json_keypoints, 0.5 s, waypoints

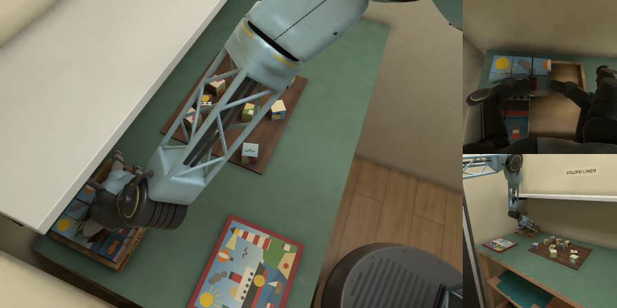R 896 369 55, 71 8 -70, 16 -99 5, 32, tips 0 -28 156, 30 111 168, 0 28 160, -30 111 168. Camera 482 459 738, 29 -45 -84, -83 -56 1
{"arm": {"points": [811.1, 360.0, 139.8, 891.7, 395.1, 54.0, 899.9, 343.4, 56.6], "thumb": [0.0, -28.2, 156.1], "index": [30.3, 110.6, 167.9], "middle": [0.0, 27.5, 160.2], "ring": [-30.3, 110.5, 167.9]}}

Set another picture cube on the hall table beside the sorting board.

{"arm": {"points": [802.8, 330.8, 171.7, 885.5, 359.6, 84.4, 888.0, 300.0, 87.5], "thumb": [0.0, -32.4, 156.9], "index": [30.3, 119.6, 161.9], "middle": [0.0, 30.7, 160.3], "ring": [-30.3, 119.5, 161.9]}}
